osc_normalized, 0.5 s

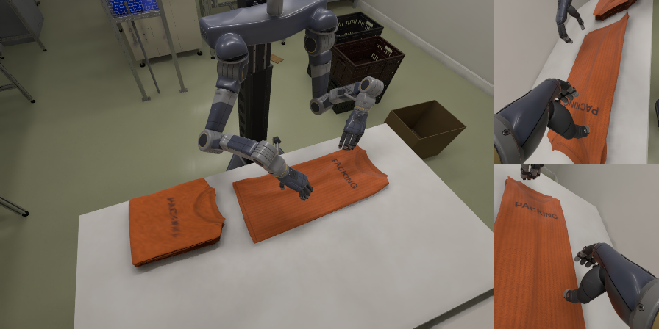R 541 -192 937, 3 3 -100, 65 76 4, 66, tips 15 6 124, 21 87 126, 4 88 125, -13 88 122, -27 87 110. L 443 142 938, 4 -3 -100, -57 82 -5, 67, tips 15 -6 124, 21 -88 125, 4 -88 125, -12 -88 122, -27 -88 110. Base. Camera 868 -557 1748, -52 26 -81, 47 88 -1

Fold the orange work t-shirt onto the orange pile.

[0.178, 0.252, -0.032, -0.021, 0.019, 0.312, -0.37, 0.000, 0.000, 0.000, 0.000, 0.000, 0.000, 0.000, 0.000, 0.000, 0.000, -0.007, 0.000, 0.000, 0.000, 0.000, -0.050, -0.417, -0.038, 0.030, 0.027, -0.442, -0.35, 0.000, 0.000, 0.000, 0.000, 0.000, 0.000, 0.000, 0.000, 0.000, 0.000, 0.000, 0.000, 0.000, 0.000, 0.000, 0.000, 0.000, 0.000]
